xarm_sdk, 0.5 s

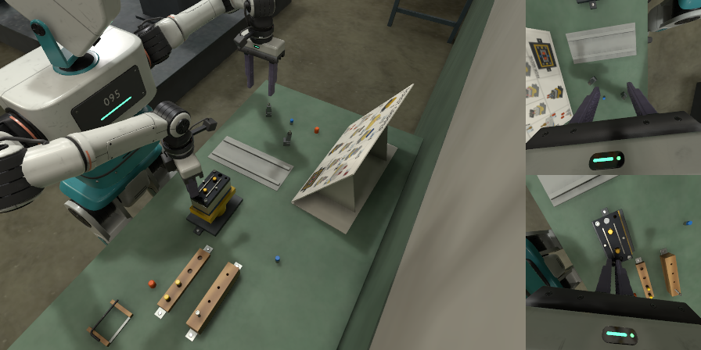R 365 -17 153, 0 1 -100, 87 -49 0, 9. L 345 371 228, 0 0 -100, -100 -1 0, 65. Base. Camera 781 -351 882, -31 52 -80, 86 52 1
right.set_servo_cartesian([365.2, -16.7, 153.4, -179.8, -0.2, 60.6])
right.set_gripper_position(60)
left.set_servo_cartesian([344.9, 371.0, 227.9, -180.0, 0.0, -89.3])
left.set_gripper_position(429)
base.move(0.0, 0.0, 0.0)

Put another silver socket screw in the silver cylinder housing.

right.set_servo_cartesian([365.3, -16.9, 142.1, -179.8, -0.2, 60.6])
right.set_gripper_position(0)
left.set_servo_cartesian([344.7, 370.9, 227.7, -180.0, 0.0, -89.3])
base.move(0.1, 0.0, 0.0)
